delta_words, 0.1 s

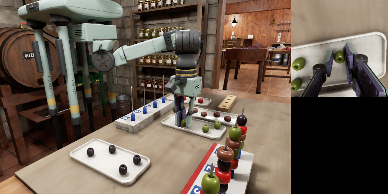R 121 252 551, 0 100 0, -66 0 75, 21. Base. Camera 291, -1 29 96, 100 3 0

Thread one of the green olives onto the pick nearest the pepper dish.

R down 1 tipaway 0 close 6
